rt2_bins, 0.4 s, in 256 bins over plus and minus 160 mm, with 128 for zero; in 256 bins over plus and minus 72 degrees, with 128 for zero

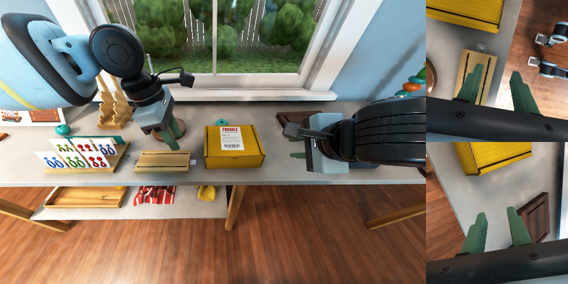R 480 -218 143, 62 0 -79, 79 1 62, 30. L 495 98 158, 0 -25 -97, -100 -3 1, 40. Base. Head 0 46. Camera 227 0 422, 70 0 -72, 0 -100 0

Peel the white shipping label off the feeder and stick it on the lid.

1 128 128 128 128 128 128 185 128 128 128 128 128 128 162 128 128 128 128 128
